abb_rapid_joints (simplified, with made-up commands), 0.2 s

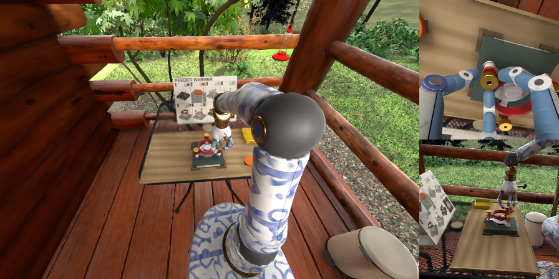R joints 5 10 7 112 -1 58 -66, 450 7 846, 0 0 -100, 38 93 0, 31, tips 0 -24 146, 19 12 146, -20 12 146. Torso joints 353. Camera 19 137 1378, 67 -12 -73, -18 -98 0
MoveAbsJ [5.2,10.4,6.8,111.7,-1.3,58.0,-65.7], v10, fine, tool0;
g_MoveTo 30.5;
Set_thumb [0.0,-23.5,146.4];
Set_index [19.2,11.8,146.2];
Set_middle [-20.4,12.1,146.3];
Set_torso [353.1];

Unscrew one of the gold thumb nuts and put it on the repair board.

MoveAbsJ [2.2,10.3,3.5,111.7,-0.7,57.9,-36.2], v80, fine, tool0;
g_MoveTo 30.7;
Set_thumb [0.0,-23.7,146.3];
Set_index [19.4,11.5,146.2];
Set_middle [-20.3,12.0,146.0];
